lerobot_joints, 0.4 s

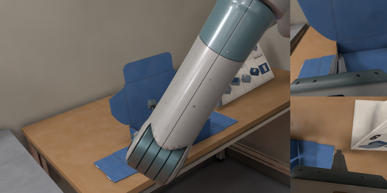R joints 40 51 -77 105 53 -73 75, 466 -304 813, 0 0 -100, -32 -95 0, 0. L joints 23 33 -72 97 -21 -45 74, 594 103 808, 78 -25 -58, -31 -95 0, 2. Torso joints 897. Base. Camera -94 857 1402, 59 -71 -38, -79 -60 -10
{"right_j1.pos": 39.9, "right_j2.pos": 50.6, "right_j3.pos": -76.6, "right_j4.pos": 104.8, "right_j5.pos": 52.6, "right_j6.pos": -73.3, "right_j7.pos": 74.6, "right_grip.pos": 0, "left_j1.pos": 23.4, "left_j2.pos": 32.6, "left_j3.pos": -72.0, "left_j4.pos": 96.8, "left_j5.pos": -21.3, "left_j6.pos": -44.9, "left_j7.pos": 74.2, "left_grip.pos": 2, "t1.pos": 896.7, "forward.pos": 0.0, "left.pos": 0.0, "turn_left.pos": 0.0}

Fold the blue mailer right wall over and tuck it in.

{"right_j1.pos": 39.5, "right_j2.pos": 47.5, "right_j3.pos": -77.8, "right_j4.pos": 101.0, "right_j5.pos": 51.2, "right_j6.pos": -72.0, "right_j7.pos": 74.6, "right_grip.pos": 0, "left_j1.pos": 22.5, "left_j2.pos": 32.1, "left_j3.pos": -71.5, "left_j4.pos": 95.9, "left_j5.pos": -23.5, "left_j6.pos": -44.1, "left_j7.pos": 75.3, "left_grip.pos": 0, "t1.pos": 897.0, "forward.pos": -0.1, "left.pos": 0.0, "turn_left.pos": 0.0}
